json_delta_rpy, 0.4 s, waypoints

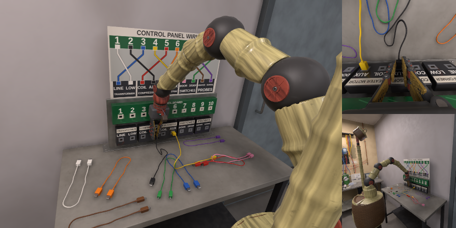R 776 161 90, 21 3 -98, -15 99 0, 18. Base. Camera -116 371 612, 87 -28 -40, -27 -96 8

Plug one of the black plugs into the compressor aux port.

{"arm": {"position": {"x": -2.0, "y": 0.4, "z": -5.8}, "rotation": {"roll": -1.2, "pitch": 0.2, "yaw": -0.5}, "grip": 0.25}, "base": {"forward": -0.1, "left": 0.0, "turn_left": 0.0}}
